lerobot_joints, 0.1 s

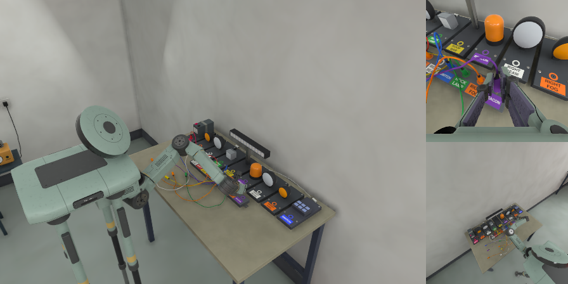R joints -14 116 96 108 112 100 -115, 757 -229 105, 70 33 -63, 42 -91 -1, 12. Torso joints 615. Base. Camera -169 -1246 1301, 49 68 -55, 81 -59 -1
{"j1.pos": -14.1, "j2.pos": 115.5, "j3.pos": 95.7, "j4.pos": 107.8, "j5.pos": 112.5, "j6.pos": 100.2, "j7.pos": -115.2, "grip.pos": 10, "t1.pos": 615.3, "forward.pos": 0.0, "left.pos": 0.0, "turn_left.pos": 0.0}

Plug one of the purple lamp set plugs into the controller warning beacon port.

{"j1.pos": -15.1, "j2.pos": 114.2, "j3.pos": 98.8, "j4.pos": 110.7, "j5.pos": 119.1, "j6.pos": 97.5, "j7.pos": -115.3, "grip.pos": 0, "t1.pos": 615.7, "forward.pos": -0.1, "left.pos": 0.0, "turn_left.pos": 0.0}
